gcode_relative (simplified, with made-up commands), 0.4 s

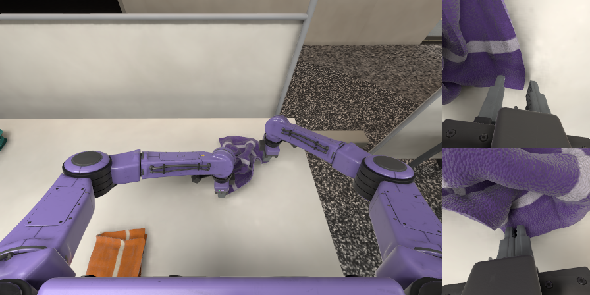R 584 -201 796, 0 0 -100, 100 0 0, 4. L 427 -2 812, 0 0 -100, -100 0 0, 34. Base. Head 0 54. Camera 121 0 1522, 58 0 -81, 0 -100 0

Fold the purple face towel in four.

T1 G91 G1 X0.0 Y0.0 Z0.0 A0.0 B0.0 C0.0 S5.8
T2 G91 G1 X3.4 Y0.1 Z0.9
